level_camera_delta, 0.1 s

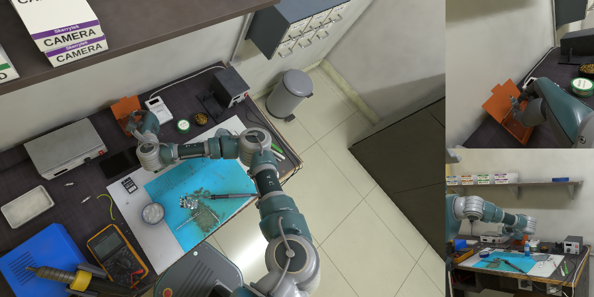R -148 787 430, -69 57 45, 54 -2 84, 6, tips 17 33 124, 16 62 126, 7 45 64, -10 42 57, -22 41 52. Camera 848, 21 90 39, 97 -23 0

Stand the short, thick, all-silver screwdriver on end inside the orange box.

R500501500500500500502t500499500i500501500m500500500r500500500l501500500
